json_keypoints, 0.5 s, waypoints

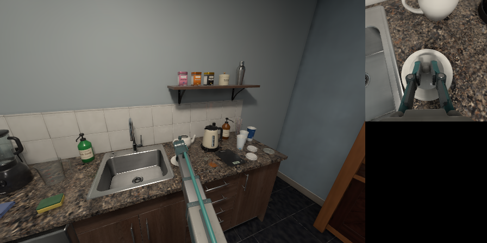R 877 -126 89, 68 -22 -70, -31 -95 0, 19. Base. Camera 43 139 659, 89 -31 -32, -33 -94 0
{"arm": {"points": [794.9, -99.8, 172.5, 882.5, -108.1, 88.6, 870.6, -144.8, 88.7]}, "base": [0.0, 0.0, 0.000]}

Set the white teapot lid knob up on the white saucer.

{"arm": {"points": [794.7, -99.7, 149.5, 879.3, -116.7, 65.5, 873.1, -135.8, 65.5]}, "base": [-0.1, 0.0, 0.000]}
